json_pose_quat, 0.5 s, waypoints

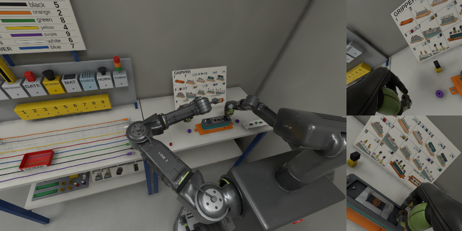R 517 -196 110, 1 -1 -100, 100 -2 1, 3, tips 15 34 125, 16 59 126, 6 44 68, -10 42 60, -22 41 54. L 491 106 170, 0 0 -100, -97 -26 0, 2, tips 14 -35 124, 16 -60 125, 7 -44 68, -10 -42 60, -22 -41 54. Base. Camera -40 387 815, 65 -24 -72, -29 -96 7
{"right": {"position": [0.517, -0.196, 0.110], "rotation": [0.006, 0.713, 0.702, -0.001], "gripper": 0.003, "thumb": [0.015, 0.034, 0.125], "index": [0.016, 0.059, 0.126], "middle": [0.006, 0.044, 0.068], "ring": [-0.010, 0.042, 0.060], "little": [-0.022, 0.041, 0.054]}, "left": {"position": [0.491, 0.106, 0.170], "rotation": [0.001, 0.793, -0.609, 0.001], "gripper": 0.002, "thumb": [0.014, -0.035, 0.124], "index": [0.016, -0.060, 0.125], "middle": [0.007, -0.044, 0.068], "ring": [-0.010, -0.042, 0.060], "little": [-0.022, -0.041, 0.054]}, "base": [0.000, 0.000, 0.000]}

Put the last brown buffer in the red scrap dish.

{"right": {"position": [0.507, -0.236, 0.156], "rotation": [0.002, 0.712, 0.702, -0.004], "gripper": 0.000, "thumb": [0.014, 0.037, 0.124], "index": [0.016, 0.055, 0.124], "ring": [-0.010, 0.041, 0.059]}, "left": {"gripper": 0.000, "thumb": [0.015, -0.038, 0.123], "index": [0.016, -0.057, 0.124], "middle": [0.006, -0.044, 0.067], "little": [-0.021, -0.041, 0.054]}}
